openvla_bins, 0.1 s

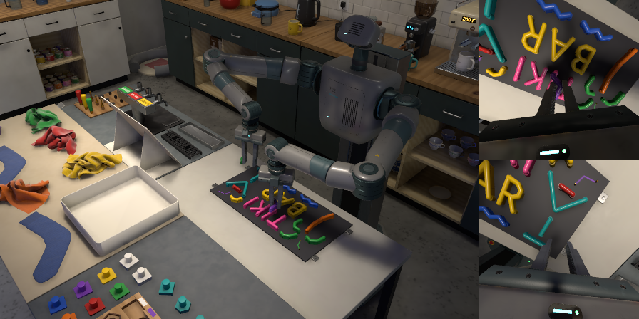R 45 11 1907, -1 82 57, -91 -24 34, 37. L 141 175 1667, 3 82 57, 96 13 -24, 18. Base. Camera 1171, -1 -82 -57

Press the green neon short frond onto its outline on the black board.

122 120 144 128 124 124 75 112 121 138 128 151 143 13 128 128 128
